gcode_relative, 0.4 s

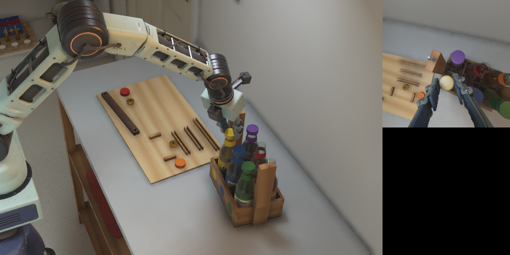R 645 -40 216, 31 19 -93, 51 -86 0, 32. Base. Camera 35 -1055 1309, 32 66 -68, 91 -41 3

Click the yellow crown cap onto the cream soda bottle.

G91 G1 X0.0 Y0.0 Z0.0 A0.0 B0.0 C0.0 S47.1
